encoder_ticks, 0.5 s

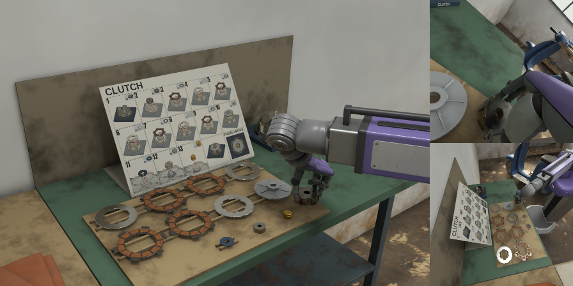R joints -37 87 39 -32 -106 119, 488 207 46, 0 0 -100, 9 -100 0, 51, tips 15 13 123, 24 79 123, 6 79 123, -8 29 65, -17 30 57. Torso joints 638. Base. Camera -258 863 656, 80 -42 -44, -46 -89 1
1625,3035,39,1688,845,3397,51,15,13,123,24,79,123,6,79,123,-8,29,65,-17,30,57,638,0,0,2048

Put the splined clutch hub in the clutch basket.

1625,3061,39,1683,823,3382,36,18,48,112,22,58,120,5,59,117,-8,29,62,-17,31,58,638,0,0,2048
